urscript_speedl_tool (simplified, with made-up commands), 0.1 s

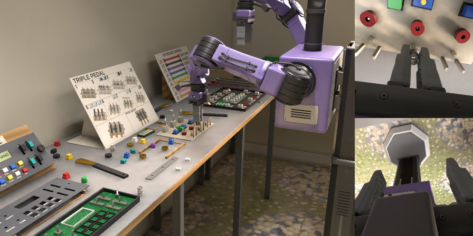R 269 211 1728, 0 100 0, 43 0 90, 94. L 86 539 1732, 0 100 0, 44 0 90, 15. Base. Camera 597, 0 30 96, 100 0 0

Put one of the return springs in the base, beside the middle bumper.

right: speedl(in_tool([0.000, 0.000, 0.000, 0.00, 0.00, 0.00]), a=5)
right: rq_move(0)
left: speedl(in_tool([0.001, 0.000, 0.022, 0.00, 0.00, 0.00]), a=5)
left: rq_move(229)
set_base([0.000, 0.000, 0.00])
